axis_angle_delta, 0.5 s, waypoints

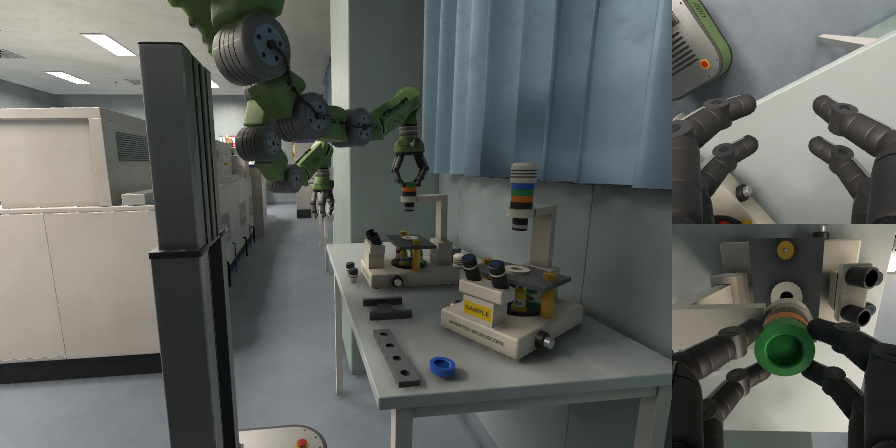R 525 197 1127, 3 -1 -100, -100 0 -3, 32, tips 19 -23 147, 18 25 146, -18 21 146, -18 -19 146. L 259 513 992, 0 0 -100, 49 87 0, 42, tips 19 29 146, 18 -29 146, -18 -29 146, -18 29 147. Base. Camera 164 -934 1195, 10 98 -17, 99 -10 -2

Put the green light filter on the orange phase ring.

right position: -1.1 -2.8 2.6; rotation: -0.22 0.12 -0.97 2.6; gripper: 5.6; thumb: -0.1 -1.2 0.0; index: 0.0 1.2 0.0; middle: 0.0 1.4 0.0; ring: 0.0 -1.6 0.1
left position: 0.0 0.0 0.0; gripper: 4.2; thumb: 0.0 0.0 0.0; index: 0.0 0.0 0.0; middle: 0.0 0.0 0.0; ring: 0.0 0.0 -0.1
base: 0.0 0.0 0.0
